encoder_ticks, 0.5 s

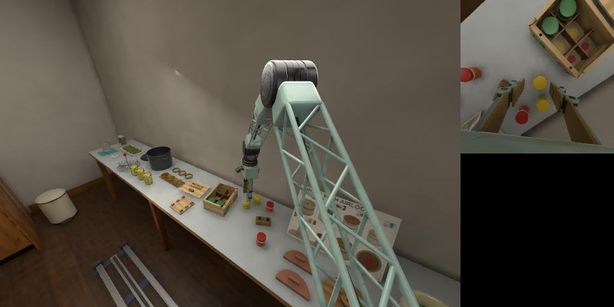R joints -6 47 94 1 39 -94, 862 98 131, 0 1 -100, 98 17 0, 72. Torso joints 150. Base. Head 0 27. Camera 72 210 830, 89 0 -45, 0 -100 0
1975,2584,3117,2062,2489,974,72,150,0,0,2048,2048,2352

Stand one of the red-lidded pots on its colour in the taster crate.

2062,2583,3144,2049,2467,896,72,150,0,0,2048,2048,2351
